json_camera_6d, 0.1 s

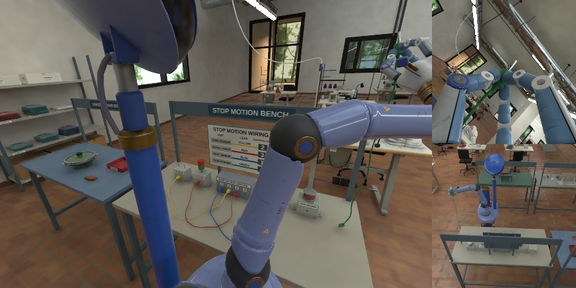R 490 -248 509, 5 -82 57, 81 -29 -50, 9, tips 0 -15 144, 6 3 142, -13 8 145. Base. Camera 1604, -5 -93 -37
{"arm": {"position": [0.490, -0.248, 0.509], "rotation": [-0.581, -0.487, -0.652, 0.812, -0.294, -0.504], "gripper": 0.009, "thumb": [0.000, -0.015, 0.144], "index": [0.006, 0.003, 0.142], "middle": [-0.013, 0.008, 0.145]}, "base": [0.000, 0.000, 0.000]}

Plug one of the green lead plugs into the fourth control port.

{"arm": {"position": [0.491, -0.248, 0.510], "rotation": [-0.581, -0.487, -0.652, 0.812, -0.294, -0.504], "gripper": 0.000, "thumb": [-0.002, 0.002, 0.134], "index": [0.005, 0.002, 0.141], "middle": [0.005, -0.013, 0.129]}, "base": [-0.052, 0.006, 0.000]}
